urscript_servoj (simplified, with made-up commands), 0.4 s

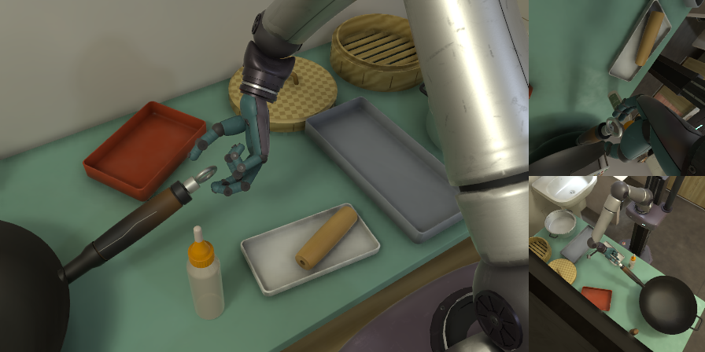R joints 9 51 3 87 32 74 89, 512 101 1049, 1 94 -34, -59 -27 -76, 47, tips 15 15 124, 24 78 125, 6 78 125, -10 40 66, -22 39 59. Torso joints 839. Base. Camera 13 307 1620, 57 -36 -74, -52 -85 1
servoj([0.1545, 0.8912, 0.0531, 1.5130, 0.5599, 1.2922, 1.5505])
rq_move(130)
set_thumb([0.015, 0.015, 0.124])
set_index([0.024, 0.078, 0.125])
set_middle([0.006, 0.078, 0.125])
set_ring([-0.010, 0.040, 0.066])
set_little([-0.022, 0.039, 0.059])
set_torso([0.839])
set_base([0.000, 0.000, 0.0000])

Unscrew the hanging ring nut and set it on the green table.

servoj([0.1511, 1.0467, 0.0088, 1.3197, 0.6106, 1.6393, 1.9322])
rq_move(162)
set_thumb([0.015, 0.022, 0.124])
set_index([0.024, 0.071, 0.125])
set_middle([0.006, 0.071, 0.125])
